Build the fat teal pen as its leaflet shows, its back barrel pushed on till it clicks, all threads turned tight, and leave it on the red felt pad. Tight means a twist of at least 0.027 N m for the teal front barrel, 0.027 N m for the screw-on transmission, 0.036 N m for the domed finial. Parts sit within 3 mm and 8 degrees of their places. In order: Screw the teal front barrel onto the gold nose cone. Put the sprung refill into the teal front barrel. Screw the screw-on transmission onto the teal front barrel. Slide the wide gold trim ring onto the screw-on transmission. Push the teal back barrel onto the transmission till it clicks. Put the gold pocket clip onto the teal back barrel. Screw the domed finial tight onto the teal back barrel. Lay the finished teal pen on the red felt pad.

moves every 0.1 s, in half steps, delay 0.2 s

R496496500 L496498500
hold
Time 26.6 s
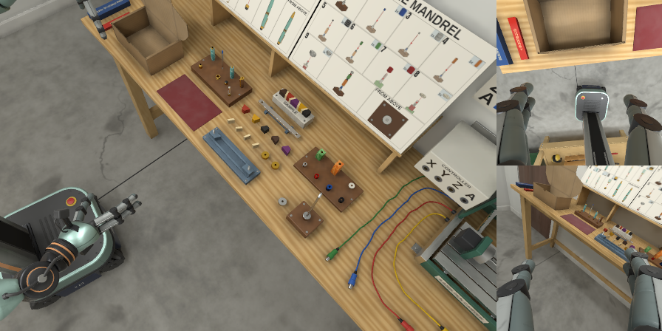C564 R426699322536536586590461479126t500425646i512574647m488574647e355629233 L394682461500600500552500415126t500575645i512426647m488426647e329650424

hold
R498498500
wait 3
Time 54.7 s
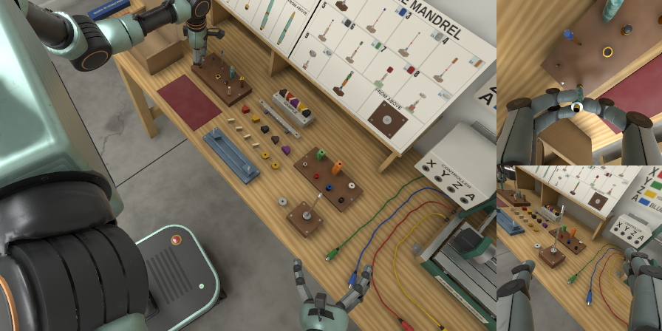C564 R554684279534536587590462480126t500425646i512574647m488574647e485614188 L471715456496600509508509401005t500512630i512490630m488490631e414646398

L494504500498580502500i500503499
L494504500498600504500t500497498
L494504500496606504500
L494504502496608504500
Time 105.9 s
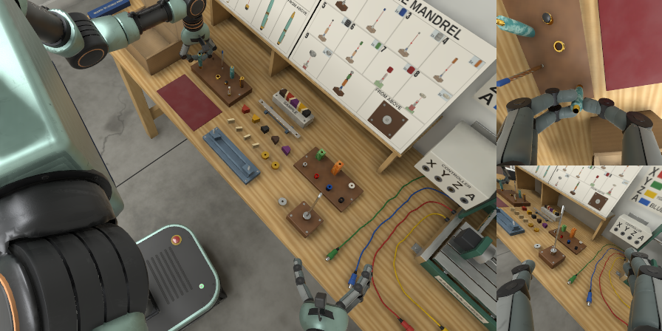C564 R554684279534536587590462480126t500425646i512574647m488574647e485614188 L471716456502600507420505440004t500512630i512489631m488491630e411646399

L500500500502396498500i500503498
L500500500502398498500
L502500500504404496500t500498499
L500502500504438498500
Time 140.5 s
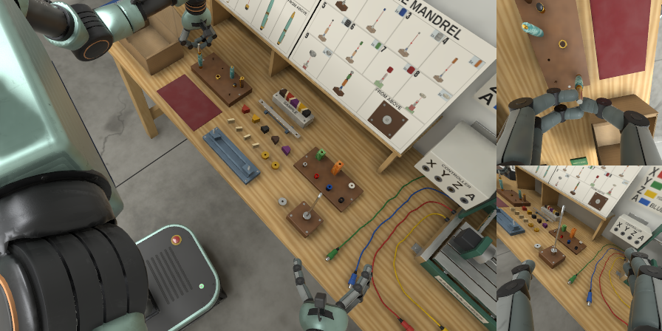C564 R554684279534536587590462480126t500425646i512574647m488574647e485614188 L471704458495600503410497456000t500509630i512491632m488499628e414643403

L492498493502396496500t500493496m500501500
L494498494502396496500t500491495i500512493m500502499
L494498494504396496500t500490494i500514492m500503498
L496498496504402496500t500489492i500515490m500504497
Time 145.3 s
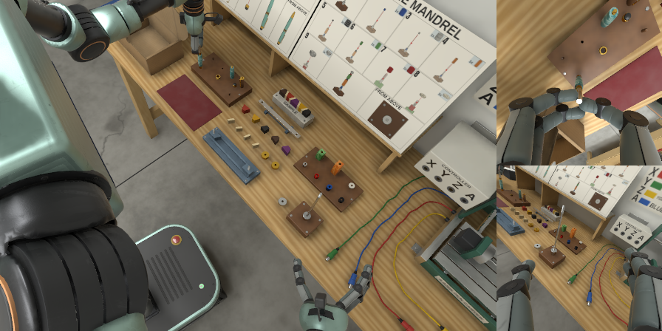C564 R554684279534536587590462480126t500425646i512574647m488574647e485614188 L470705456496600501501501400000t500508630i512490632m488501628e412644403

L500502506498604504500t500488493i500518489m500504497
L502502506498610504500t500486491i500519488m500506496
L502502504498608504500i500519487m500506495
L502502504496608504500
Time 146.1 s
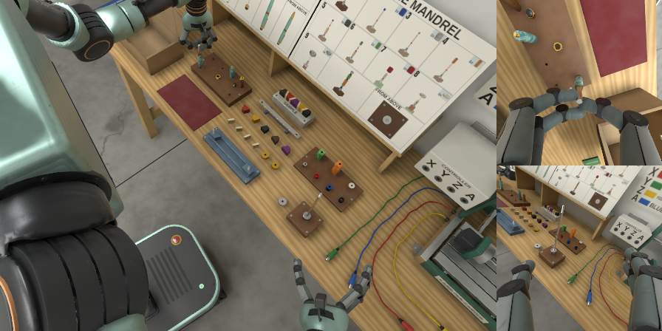C564 R554684279534536587590462480126t500425646i512574647m488574647e485614188 L471705458495600504400496493000t500508630i512490632m488501628e415643403

L498502500500506500500
hold
hold
L498496498
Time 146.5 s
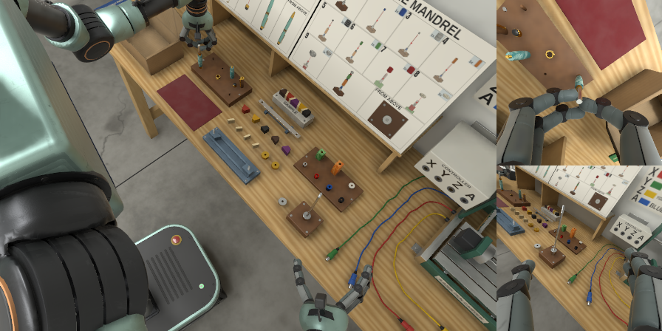C564 R554684279534536587590462480126t500425646i512574647m488574647e485614188 L471705458495600504400495498000t500508630i512490632m488501628e415643403

L498490498500492500500
L496490498502456498500t500487492i500518488m500505496
L494492498502418496500t500489493i500517489m500504497
L490498495502396496500t500491494i500516490m500502498
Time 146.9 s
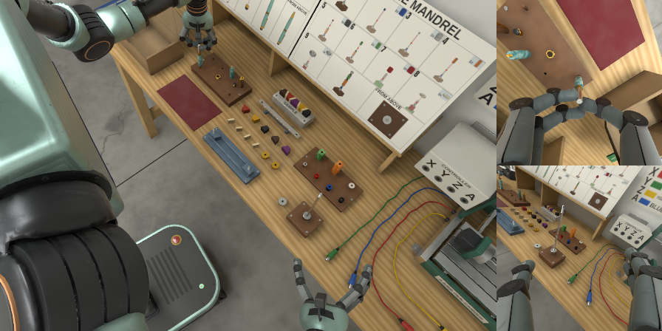C564 R554684279534536587590462480126t500425646i512574647m488574647e485614188 L471704458495600504401496485000t500508631i512490632m488501628e415643403

L490498495502392496500t500489493i500517489m500503497
L492498495502390496500t500488492i500518488m500505496
L494498496502392496500t500486491m500506496
L496498496502394496500t500486490i500519487m500506495
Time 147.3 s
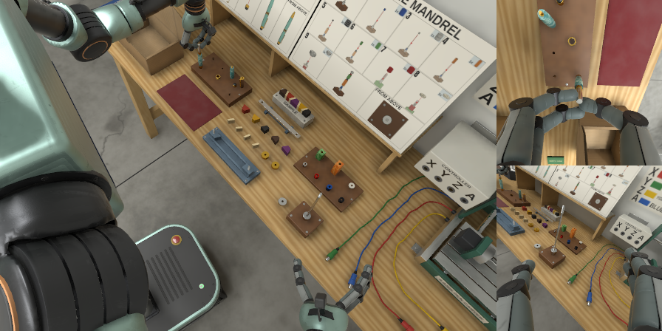C564 R554684279534536587590462480126t500425646i512574647m488574647e485614188 L470704457496600502440499420000t500508631i512490632m488501628e413643403

L496500494502398496500
L498504496502434498500
L498508498500480500500
L500506502500538502500t500487492i500518488m500505496
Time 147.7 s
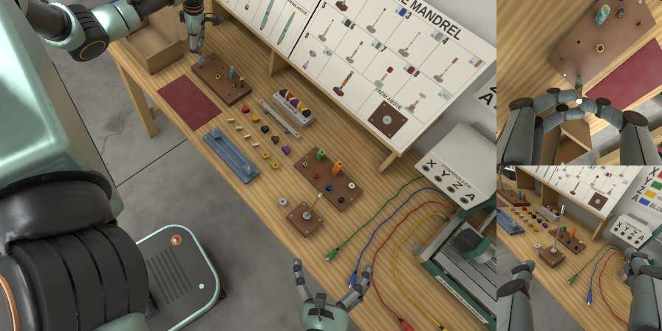C564 R554684279534536587590462480126t500425646i512574647m488574647e485614188 L470705456497600501502501400000t500508631i512490632m488501628e412644403

L500502504498584502500t500491495i500516490m500502498
L500500506498606502500t500493496i500514491m500501499
L500500506498608504500t500492495i500515490m500502498
L502502506498608504500t500490494i500516490m500503498
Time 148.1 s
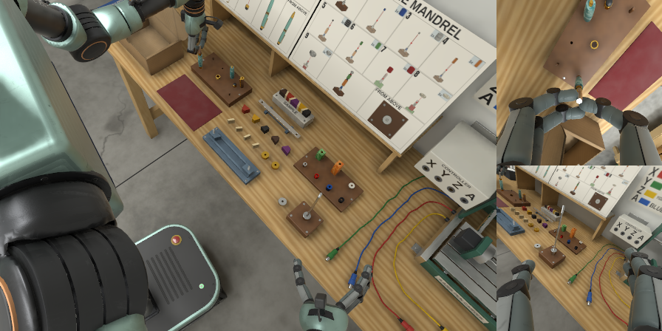C564 R554684279534536587590462480126t500425646i512574647m488574647e485614188 L470705457496600502446499416000t500508631i512490632m488500628e413643403

L502502504498608504500t500489493i500517489m500504497
L504500502498608502500t500487492i500518488m500505496
L504500500498600502500t500486491i500519487m500506495
L502496500498564502500
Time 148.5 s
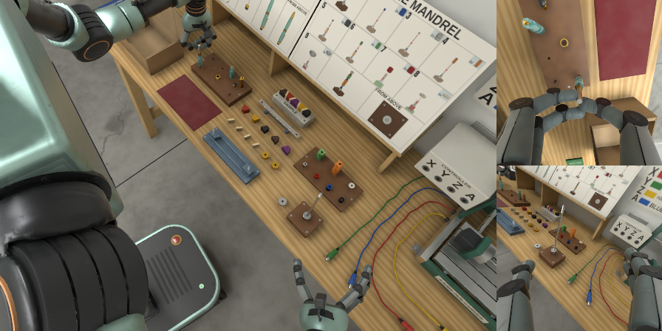C564 R554684279534536587590462480126t500425646i512574647m488574647e485614188 L471705458495600504405497469000t500508631i512490632m488501628e414643403

L498490500498520502500
L496490500500462498500t500487492i500518488m500505496
L494492498502416496500t500489493m500504497
L492498495504394496500t500491495i500516490m500502498
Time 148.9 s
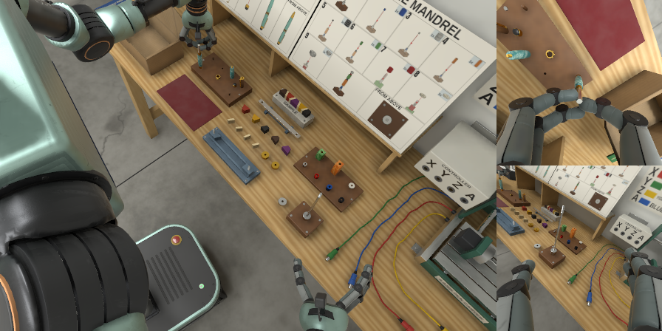C564 R554684279534536587590462480126t500425646i512574647m488574647e485614188 L471704458495600503401496486000t500508631i512490632m488501628e414643403

L492498495502390498500t500489493i500517489m500504497
L492500495502394496500t500488492i500518488m500505496
L494498496502394496500t500487491i500519487m500506495
L494498494502392496500t500486490
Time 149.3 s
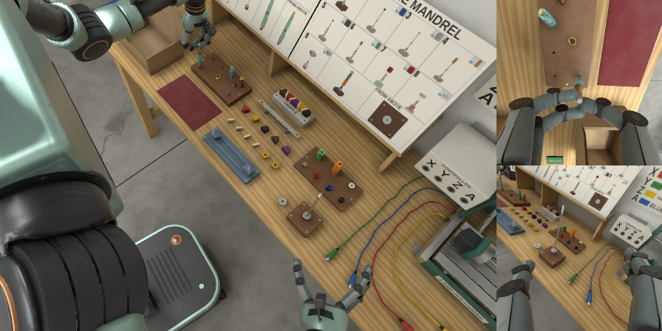C564 R554684279534536587590462480126t500425646i512574647m488574647e485614188 L470704457495600502439499421000t500508631i512490632m488501628e413643403

L496498494502398496500
L498504496502434498500
L498508498500482500500
L500506502500540500500t500488492m500505496
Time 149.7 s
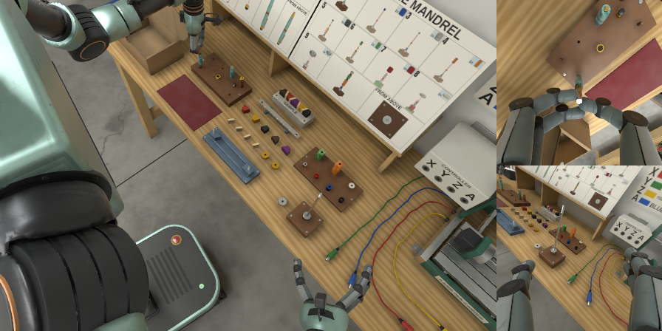C564 R554684279534536587590462480126t500425646i512574647m488574647e485614188 L470704456497600501501501400000t500508631i512490632m488501628e412644403

L500502506498584502500t500491495i500516490m500502498
L500500506498604504500t500493496i500514491m500501499
L500502506498608504500t500492495i500515490m500502498
L502502504498606502500t500490494i500516489m500503497
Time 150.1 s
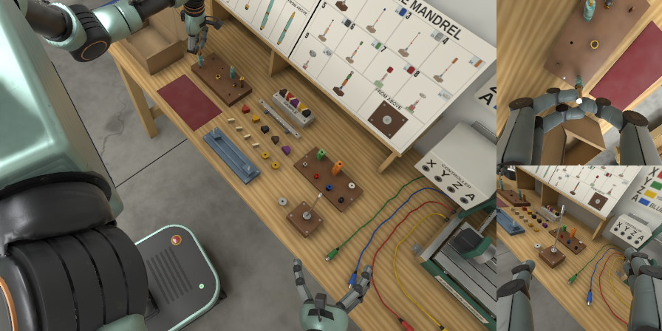C564 R554684279534536587590462480126t500425646i512574647m488574647e485614188 L470705457495600502446499416000t500508631i512490632m488500629e413643403

L502500502498608502500t500489493i500517488m500504496
L504500502498610504500t500487492i500519488m500505496
L504500502498600504500t500486491i500520487m500506496
L502496500498564502500
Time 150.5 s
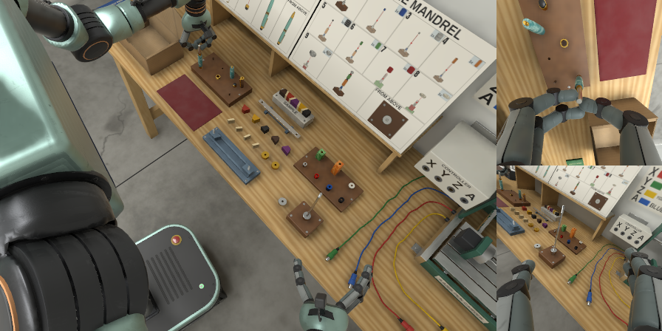C564 R554684279534536587590462480126t500425646i512574647m488574647e485614188 L471705458495600504402496479000t500508631i512490632m488500628e414643402

L500490498500518500500
L496490500500460498500t500487492i500519487m500505496
L492494499502416496500t500491495i500516490m500502498
L490498497502398496500t500492495i500515490
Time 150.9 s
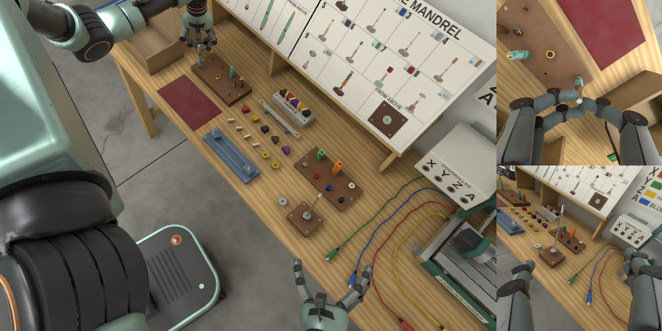C564 R554684279534536587590462480126t500425646i512574647m488574647e485614188 L471704458495600504401496485000t500508631i512490632m488501629e414643403

L492498495502394496500t500490494i500516489m500503497
L494498494502392496500t500489493i500517488m500504497
L494498494502390496500t500487492i500518487m500505496
L496498494502392496500t500486490i500520486m500506495
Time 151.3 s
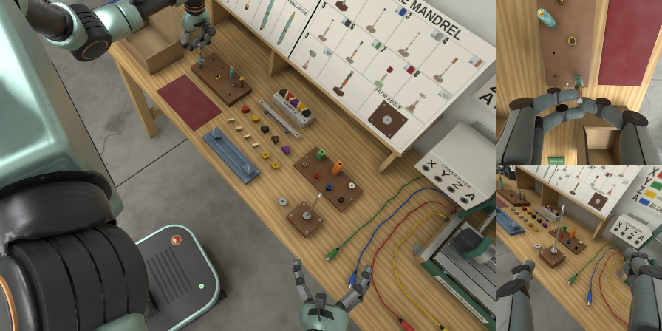C564 R554684279534536587590462480126t500425646i512574647m488574647e485614188 L470704457496600502439499421000t500508631i512490632m488501629e413643403

L496498496502400498500
L496504496502434498500
L498508498500484498500
L500506502500540500500
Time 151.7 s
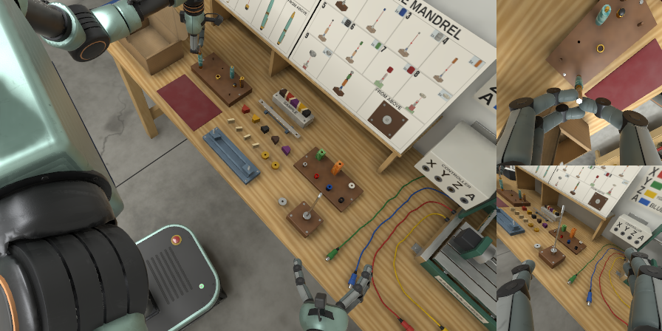C564 R554684279534536587590462480126t500425646i512574647m488574647e485614188 L470704456496600501501501400000t500508631i512490632m488501629e412644403

L500502506498584502500
L500502506498604504500
L500502506498606504500
L502502504498606504500
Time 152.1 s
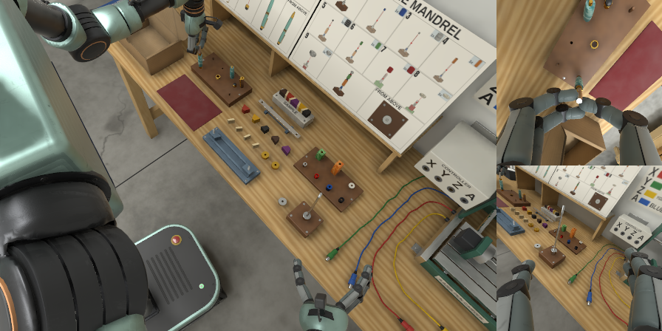C564 R554684279534536587590462480126t500425646i512574647m488574647e485614188 L470705457496600502454500411000t500508631i512490632m488501629e413643403

L502502504498608504500
L504502502498610504500
L504502500498600504500
L502502500498566502500
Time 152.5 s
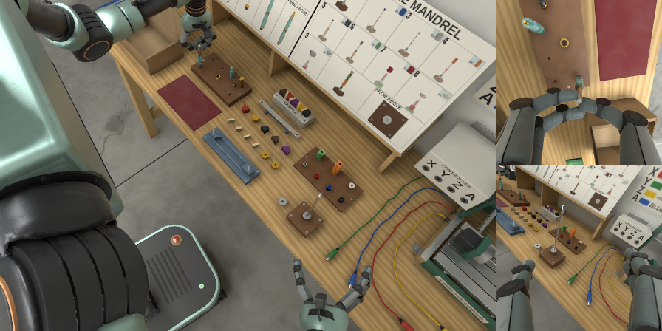C564 R554684279534536587590462480126t500425646i512574647m488574647e485614188 L471705458495600504402496478000t500508631i512490632m488501629e415643403

L498502500498526500500
hold
hold
L498496498
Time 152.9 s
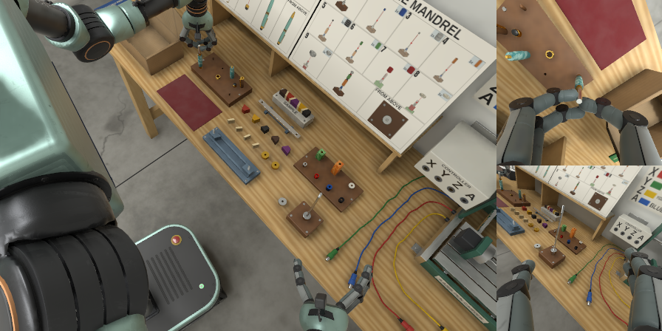C564 R554684279534536587590462480126t500425646i512574647m488574647e485614188 L471705458495600504400495498000t500508631i512490632m488501629e415643402

L498490498500492500500
L496490498502456498500
L492494497502416496500
L490498495502396496500
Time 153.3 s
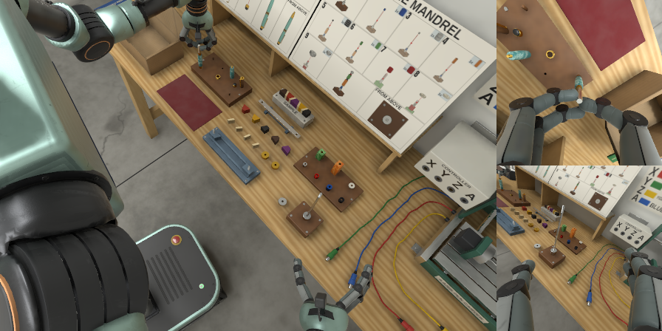C564 R554684279534536587590462480126t500425646i512574647m488574647e485614188 L471704458495600504401496485000t500508631i512490632m488501629e414643403

L492498495502390498500
L494498496502392498500
L494498496502392496500
L494498494504392496500
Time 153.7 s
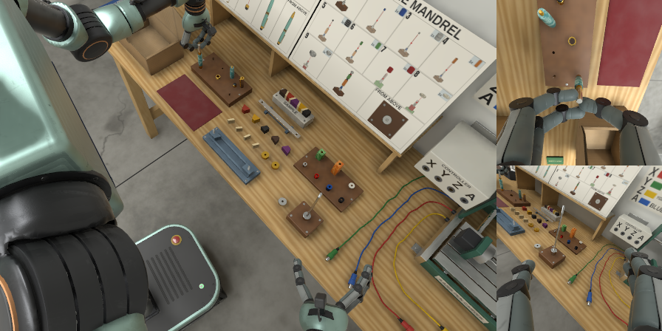C564 R554684279534536587590462480126t500425646i512574647m488574647e485614188 L470704457495600502439498421000t500508631i512490632m488501629e414643403

L496500494504400496500
L498504496502436496500
L498508500500482498500
L498506502498538502500
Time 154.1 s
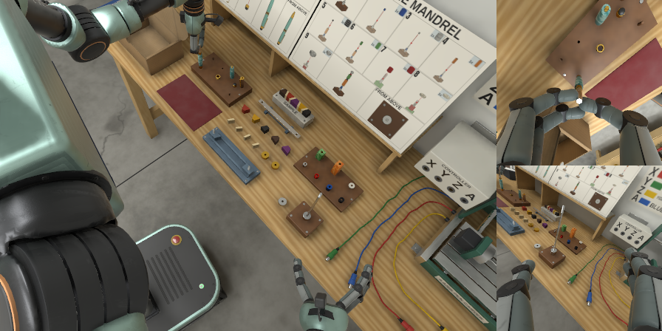C564 R554684279534536587590462480126t500425646i512574647m488574647e485614188 L470705456497600501500501400000t500508631i512490632m488501629e412644402

L500500504498584502500
L500500506498604504500
L502500506498610504500
L502500504498608504500
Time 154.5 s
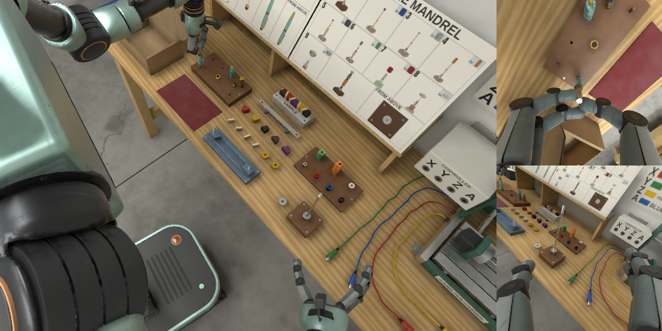C564 R554684279534536587590462480126t500425646i512574647m488574647e485614188 L470705457496600502454499411000t500508631i512490632m488501629e413643403

L502500504498606502500
L504500502496608502500
L504500502498600504500
L502496500500564502500
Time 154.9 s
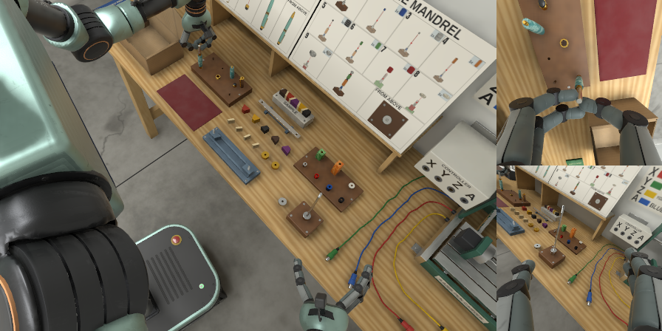C564 R554684279534536587590462480126t500425646i512574647m488574647e485614188 L471705458495600503405497470000t500508631i512490632m488501629e414643403

L500490500500520500500
L496490500500462498500
L492492497502416498500
L490498495502394496500
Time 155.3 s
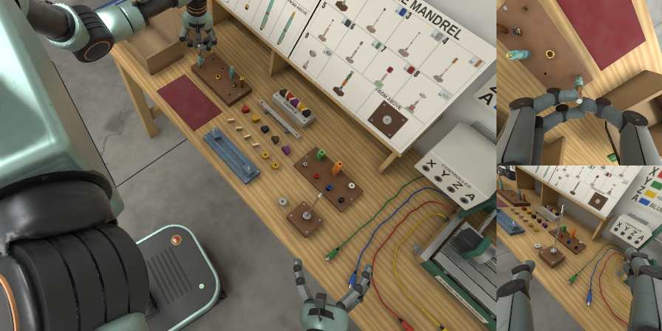C564 R554684279534536587590462480126t500425646i512574647m488574647e485614188 L471704458495600504403496478000t500508631i512490632m488501629e415643403

L492498495502392496500
L494498496502392496500
L494498496502390496500
L494500494502392496500
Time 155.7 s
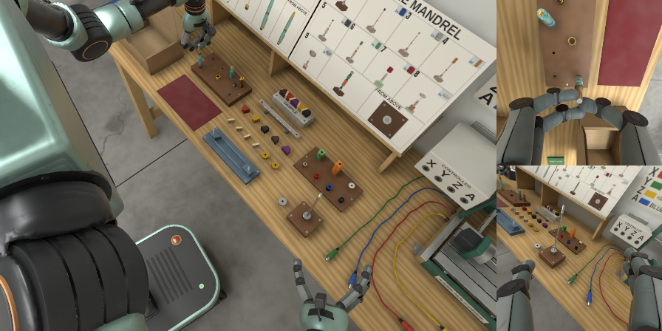C564 R554684279534536587590462480126t500425646i512574647m488574647e485614188 L470704457496600502439499421000t500508631i512490632m488501629e413643403

L496500494502398496500
L498502496502434498500
L498506500500482500500
L498506502500540502500
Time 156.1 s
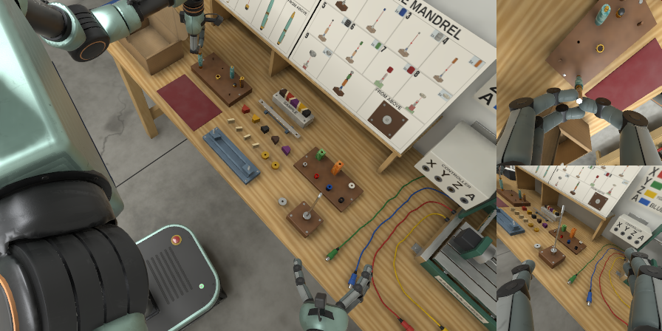C564 R554684279534536587590462480126t500425646i512574647m488574647e485614188 L470705456497600501501501400000t500508631i512490632m488501629e412644403

L500502504498584502500
L500500504498604502500
L502500506498610502500
L502500506498608504500
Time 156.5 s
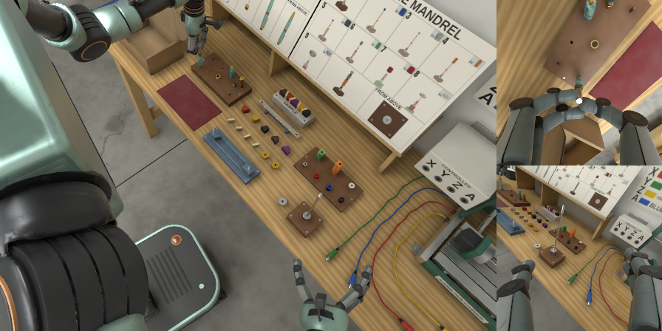C564 R554684279534536587590462480126t500425646i512574647m488574647e485614188 L470705457496600501454499411000t500508631i512490632m488501629e413643403

L502500504498606504500
L504500502498606504500
L504500500498600502500
L502496500498566502500
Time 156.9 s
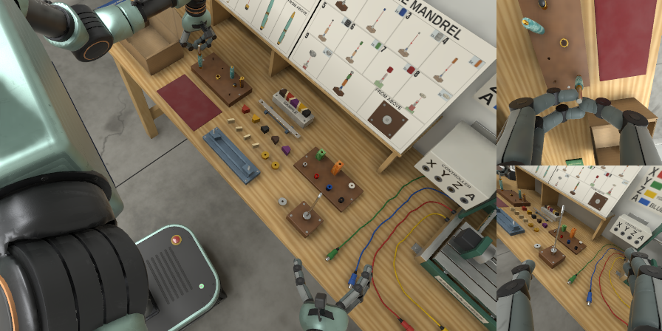C564 R554684279534536587590462480126t500425646i512574647m488574647e485614188 L471705458495600503405496469000t500508631i512490632m488501629e415643402

L498490500500518500500
L496490500500460498500
L492494497502416498500
L492498495502396498500
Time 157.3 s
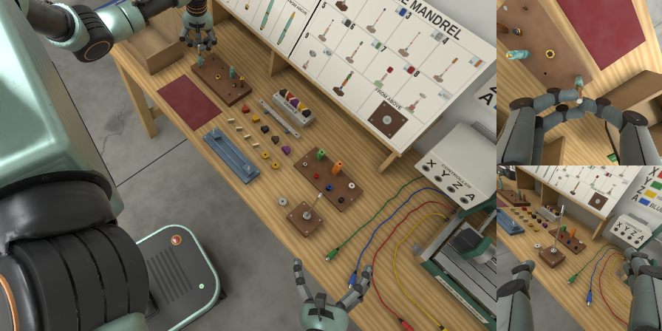C564 R554684279534536587590462480126t500425646i512574647m488574647e485614188 L471704458495600504401496485000t500508631i512490632m488501629e414643403

L492498495502390496500
L492498495502392496500
L494498496502392496500
L496498494504394496500
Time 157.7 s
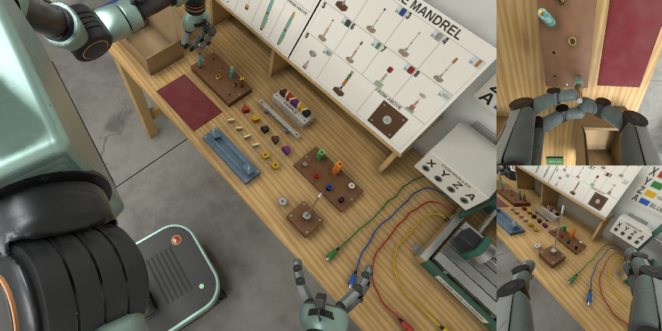C564 R554684279534536587590462480126t500425646i512574647m488574647e485614188 L470704457495600502440499420000t500508631i512490632m488501629e413643403

L496500494504400496500
L498504496502434498500
L498506500500484500500
L498506502498540500500
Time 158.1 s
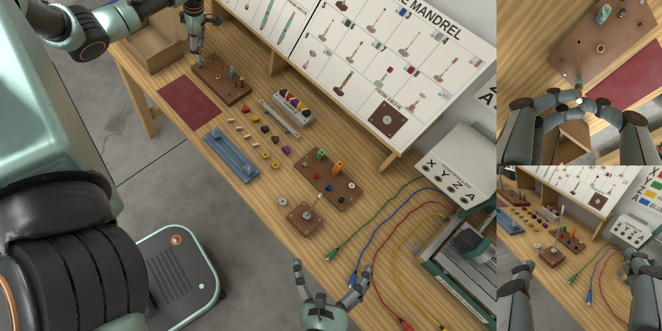C564 R554684279534536587590462480126t500425646i512574647m488574647e485614188 L470705456496600501501501400000t500508631i512490632m488501629e412644402

L500502504498582502500
L500500506498602504500
L502500506498610504500
L502500504498608502500
